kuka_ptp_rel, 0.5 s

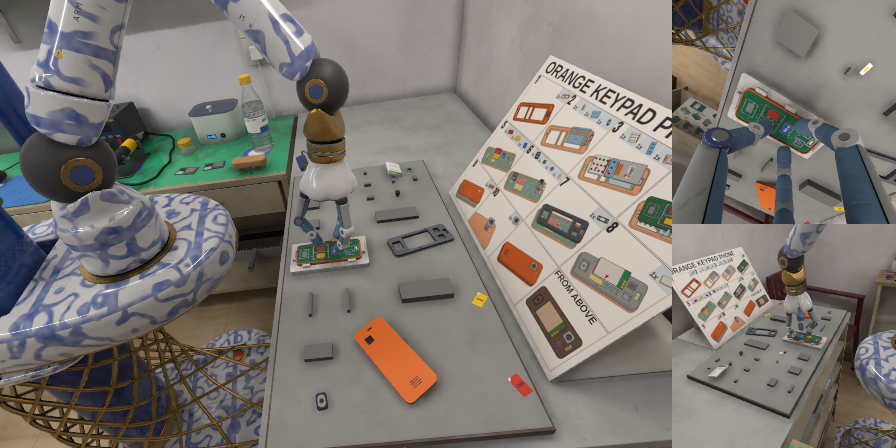R joints -35 31 -46 123 20 42 -14, 409 -59 56, -11 -14 -98, 98 -17 -9, 30, tips 0 -23 147, 20 11 147, -20 12 146. Torso joints 456. Base. Camera 373 -513 453, 8 77 -63, 97 -21 -12

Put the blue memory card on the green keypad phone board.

PTP_REL {A1 2.32, A2 -1.60, A3 1.42, A4 1.03, A5 2.00, A6 -2.57, A7 -2.66}
GRIP(40.0)
SET_thumb({thumb_x 0.0, thumb_y -4.9, thumb_z 0.1})
SET_index({index_x 3.4, index_y 2.4, index_z 0.1})
SET_middle({middle_x -3.9, middle_y 1.8, middle_z 0.1})
